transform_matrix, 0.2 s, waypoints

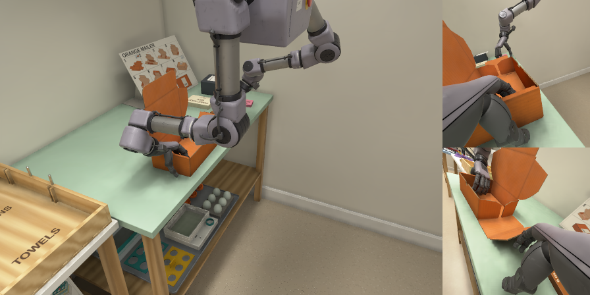R 237 -287 775, -11 20 -97, 82 57 3, 59, tips 15 10 125, 24 84 126, 5 84 125, -14 85 121, -36 85 109. L 256 113 760, -34 -13 -93, -7 99 -11, 56, tips 15 -11 124, 24 -82 125, 5 -82 125, -14 -84 122, -35 -82 109. Base. Camera -287 881 1430, 37 -76 -53, -90 -44 -1
right matrix: -0.556 0.824 -0.109 0.237 0.799 0.566 0.203 -0.287 0.229 0.026 -0.973 0.775; gripper: 0.059; thumb: 0.015 0.010 0.125; index: 0.024 0.084 0.126; middle: 0.005 0.084 0.125; ring: -0.014 0.085 0.121; little: -0.036 0.085 0.109
left matrix: -0.936 -0.070 -0.344 0.256 -0.027 0.991 -0.128 0.113 0.350 -0.110 -0.930 0.760; gripper: 0.056; thumb: 0.015 -0.011 0.124; index: 0.024 -0.082 0.125; middle: 0.005 -0.082 0.125; ring: -0.014 -0.084 0.122; little: -0.035 -0.082 0.109
base: 0.000 0.000 0.000

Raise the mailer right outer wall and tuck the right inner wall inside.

right matrix: -0.556 0.824 -0.109 0.234 0.799 0.566 0.204 -0.261 0.229 0.026 -0.973 0.767; gripper: 0.060; index: 0.024 0.085 0.126; middle: 0.005 0.085 0.125; ring: -0.015 0.084 0.121; little: -0.036 0.085 0.110
left matrix: -0.916 -0.077 -0.393 0.250 -0.031 0.992 -0.123 0.115 0.399 -0.100 -0.911 0.752; gripper: 0.055; thumb: 0.015 -0.012 0.124; index: 0.024 -0.081 0.125; ring: -0.013 -0.079 0.122; little: -0.036 -0.082 0.109
